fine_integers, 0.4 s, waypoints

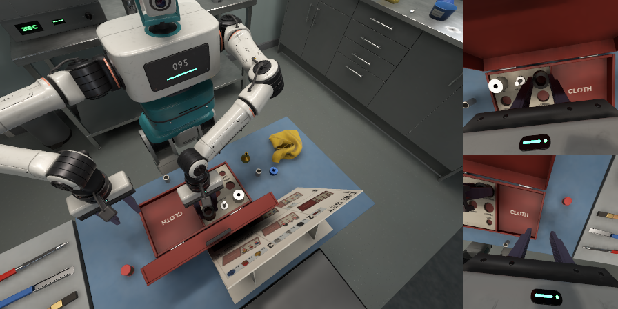R 370 -332 168, 0 0 -100, 0 -100 0, 50. L 459 -119 62, 18 -1 -98, -6 -100 0, 41. Base. Camera 697 -199 783, -45 32 -83, 56 83 2
36998,-33203,16804,31414,-29,1,4998,45931,-11887,6242,31219,-931,2779,4145,0,0,0

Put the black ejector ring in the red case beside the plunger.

36962,-33208,16787,31450,-37,-3,4998,45911,-11733,5770,31222,-931,2778,3168,0,3,2
